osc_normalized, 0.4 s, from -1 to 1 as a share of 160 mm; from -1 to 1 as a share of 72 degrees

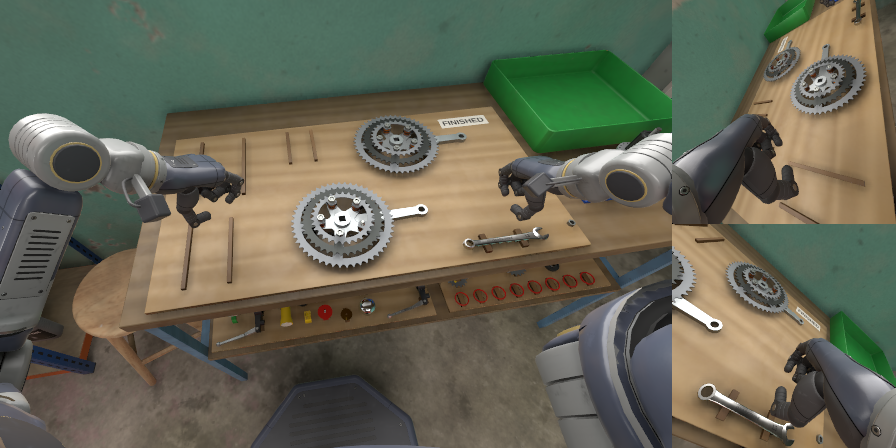R 413 -394 67, 1 0 -100, 100 1 1, 13, tips 17 27 107, 17 66 108, 7 43 74, -10 40 66, -22 39 60. L 451 144 101, 0 0 -100, -64 77 0, 19, tips 17 -23 106, 17 -71 108, 6 -44 74, -10 -40 66, -21 -39 60. Base. Camera 103 -11 537, 55 -8 -83, -15 -99 0

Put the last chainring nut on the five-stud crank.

[-0.120, -0.559, -0.004, 0.004, -0.001, -0.191, 0.74, 0.000, 0.000, 0.000, 0.000, 0.000, 0.000, 0.000, 0.000, 0.000, 0.000, 0.000, 0.000, 0.000, 0.000, 0.000, 0.001, -0.002, 0.000, 0.000, 0.000, 0.000, 0.60, 0.000, 0.000, 0.000, 0.000, 0.000, 0.000, 0.000, 0.000, 0.000, 0.000, 0.000, 0.000, 0.000, 0.000, 0.000, 0.000, 0.000, 0.000]
